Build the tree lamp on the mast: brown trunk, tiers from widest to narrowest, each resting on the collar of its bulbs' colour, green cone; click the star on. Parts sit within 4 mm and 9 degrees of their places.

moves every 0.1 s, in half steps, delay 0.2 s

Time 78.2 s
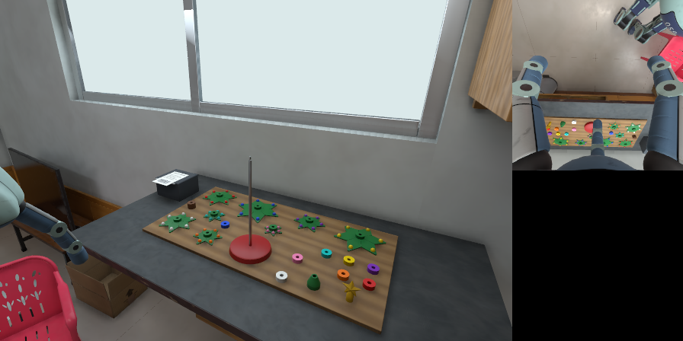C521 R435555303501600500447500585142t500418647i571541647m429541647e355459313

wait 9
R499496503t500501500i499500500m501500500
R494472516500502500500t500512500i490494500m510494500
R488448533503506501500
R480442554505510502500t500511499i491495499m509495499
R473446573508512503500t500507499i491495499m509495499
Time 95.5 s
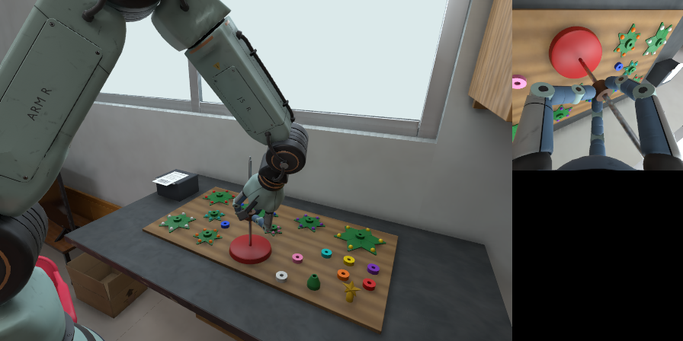C521 R498594402474585546458447574021t500488632i519510647m480511647e464477349

R500550500
R500530500
R500514500
hold
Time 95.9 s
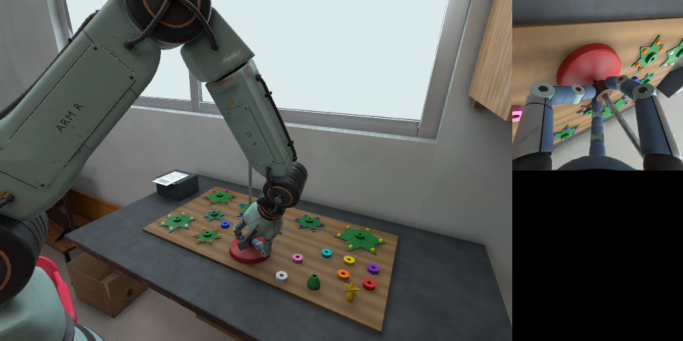C521 R498608402474585546458447574021t500488632i519510647m480511647e471483353

hold
hold
Ri504502500m496502500
Ri503502499m497502499
Ri503502499m497502499
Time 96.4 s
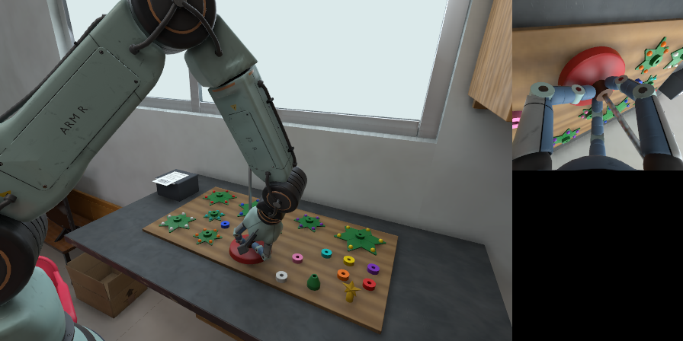C521 R498609402474585546458447574022t500488632i519510647m480511647e471483353

Ri504503500m496503500
Rm497502500
hold
Rm500501500
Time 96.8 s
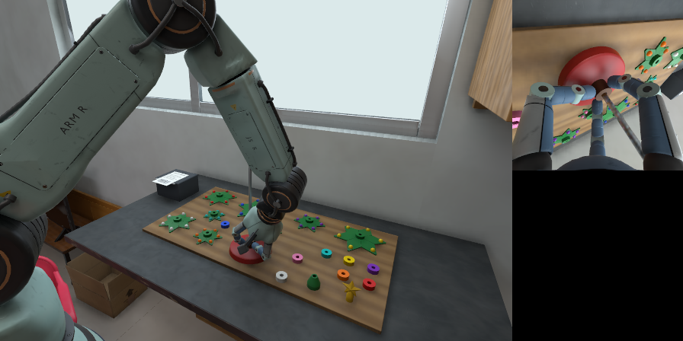C521 R498609402474585546458447574028t500488632i524513646m476514647e471483353

Ri500501500
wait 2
R503494492
R507488486
R515484480500496500500
R522484480500492500500
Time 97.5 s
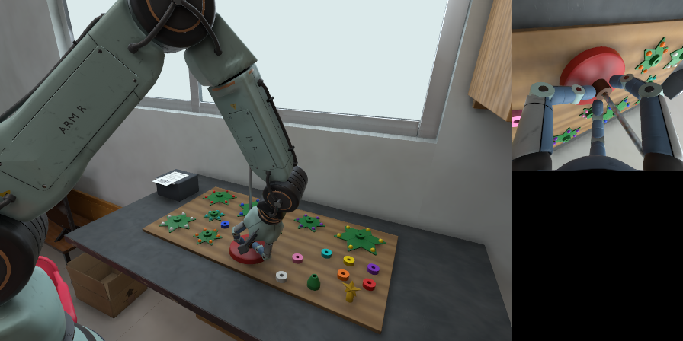C521 R498608401474585546458447574029t500488632i524514647m475515647e471483353

R529482485500488500500
R533484496500484500500
R535486511500478500500
R536488523501474502500
